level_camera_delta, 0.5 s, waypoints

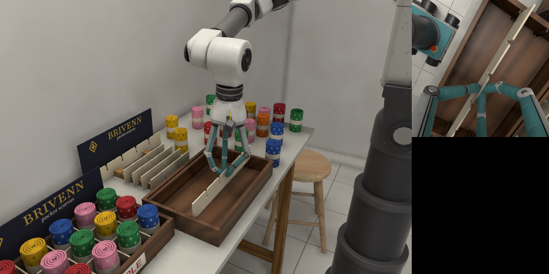R 38 452 680, -4 100 2, -86 -4 52, 0, tips 0 -5 198, 3 4 199, -3 4 199. Base. Camera 531, -1 46 89, 100 2 0

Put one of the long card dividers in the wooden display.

R500536500500500500566t500535482i459473471m541473471 B500500500
